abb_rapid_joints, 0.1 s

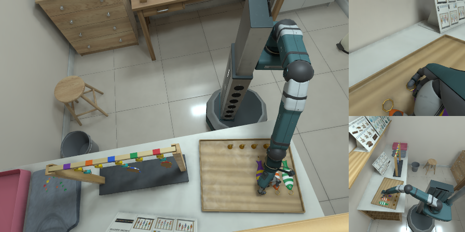R joints 95 67 72 3 66, 35 -733 805, 52 -35 -78, -78 -56 -28, 39, tips 15 9 115, 16 84 116, 6 43 74. Torso joints 648. Base. Camera -343 -820 1908, -13 39 -91, 99 9 -10
MoveAbsJ [94.8,66.7,72.1,3.1,66.5], vmax, fine, tool0;
g_MoveTo 39.5;
Set_thumb [15.5,9.4,115.1];
Set_index [15.6,84.3,116.0];
Set_middle [6.4,43.4,74.1];
Set_torso [648.2];
Set_base [0.0,0.0,0.0];

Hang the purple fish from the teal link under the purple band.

MoveAbsJ [95.2,68.7,67.7,5.6,66.2], vmax, fine, tool0;
g_MoveTo 39.8;
Set_thumb [15.4,9.3,115.1];
Set_index [15.6,84.4,116.0];
Set_middle [6.4,43.4,74.2];
